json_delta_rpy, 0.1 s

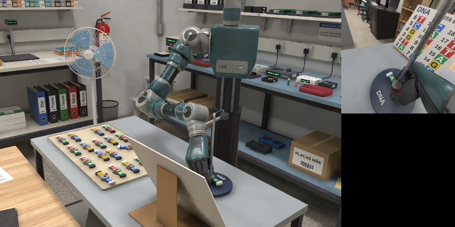R 575 3 887, 2 35 -94, 100 -6 1, 23, tips 15 20 124, 15 73 125, 6 44 73, -10 39 63, -21 39 59. Base. Camera 1581 106 1457, -92 -22 -33, -24 97 2

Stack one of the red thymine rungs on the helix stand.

{}
